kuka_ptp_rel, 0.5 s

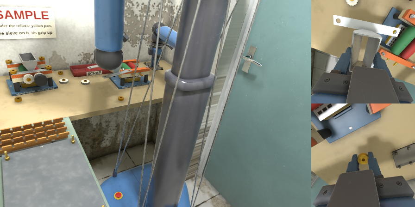R joints -2 -3 99 0 -96 -74, 415 -206 68, 0 0 -100, 97 -25 0, 27. L joints -23 -9 122 0 -112 38, 347 103 163, 1 0 -100, 26 -97 0, 57. Torso joints 797. Base. Camera -634 500 572, 70 -50 -51, -52 -85 12

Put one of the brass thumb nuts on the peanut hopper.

R: PTP_REL {A1 0.35, A2 2.09, A3 -0.80, A4 0.07, A5 -1.20, A6 -1.76}
R: GRIP(0.0)
L: PTP_REL {A1 -11.14, A2 13.43, A3 -9.79, A4 -0.34, A5 -0.77, A6 0.09}
L: GRIP(47.3)
